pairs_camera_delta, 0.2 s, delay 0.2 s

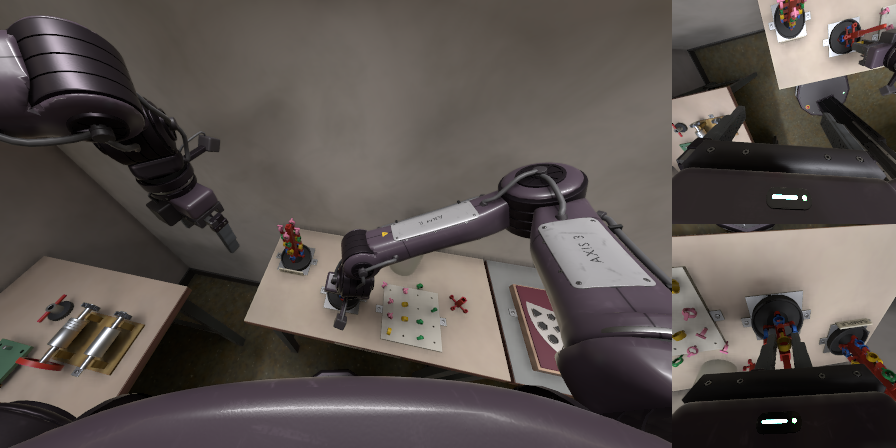R 21 194 660, -9 37 92, -98 -21 -1, 21. L -246 17 437, 0 62 78, 87 38 -30, 110. Base. Camera 757, 0 -62 -78

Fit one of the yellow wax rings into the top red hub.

R: position x=+0 y=+8 z=+9 rotation rx=-0.1 ry=-0.4 rz=-0.2 grip=-1 | L: position x=+0 y=+0 z=+0 rotation rx=+0.0 ry=-0.1 rz=+0.1 | base forward=+0 left=+0 turn_left=+0.0
